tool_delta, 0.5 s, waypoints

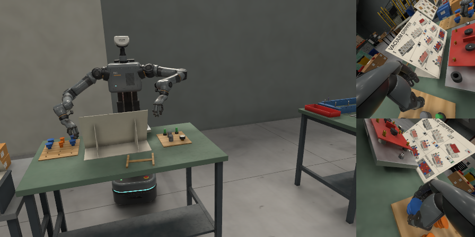R -775 647 1770, 0 100 -1, 79 0 -61, 33, tips 17 22 123, 26 72 124, 6 72 124, -13 40 60. L -157 509 1809, 0 100 -1, 46 1 89, 38, tips 17 -20 124, 26 -74 125, 6 -74 125, -13 -41 66. Base. Camera 692, -1 29 96, 100 4 0

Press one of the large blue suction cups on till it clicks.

R557536441500500502485t501516496i499491498m500492497r500502497 L500500500500500500499t500500500i500500500m500500500r500500500 B500500500
